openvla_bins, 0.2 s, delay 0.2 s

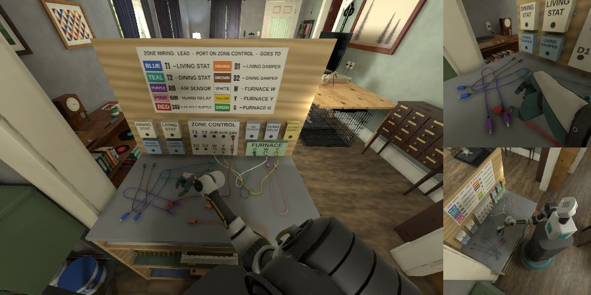R -211 211 742, -62 73 28, -48 -64 60, 18, tips 15 24 125, 15 69 125, 7 44 74, -10 41 66, -21 39 60. Base. Head -38 39. Camera 1554, 0 -77 -63

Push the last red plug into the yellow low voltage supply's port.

126 133 128 122 126 126 47 128 128 128 128 128 128 128 128 128 128 128 128 128 128 128 128 128 128 128 128
